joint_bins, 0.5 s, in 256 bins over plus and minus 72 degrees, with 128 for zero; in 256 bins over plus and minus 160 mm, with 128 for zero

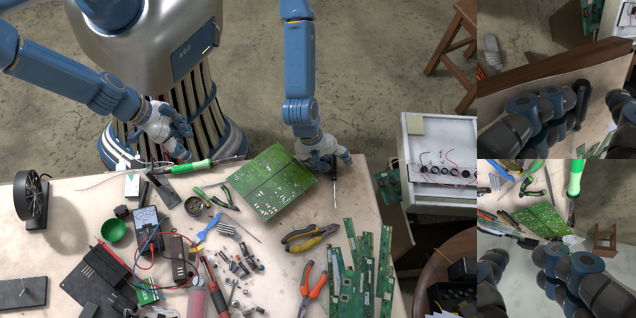R joints 82 40 45 140 -29 -10 -165, 370 -257 179, 57 41 -71, -71 68 -18, 29, tips 0 -63 116, 15 -12 103, -15 -10 107. L joints -1 96 29 52 -98 48 -74, 642 -19 9, 41 12 -90, 72 57 40, 33, tips 0 64 116, 13 9 105, -17 9 108. Torso joints 228. Camera 826 -655 1196, -27 37 -89, 78 62 2

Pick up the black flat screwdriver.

128 128 128 128 128 128 128 64 128 128 128 128 128 128 128 128 128 128 125 128 132 128 129 130 86 128 131 127 128 128 128 128 128 128 128
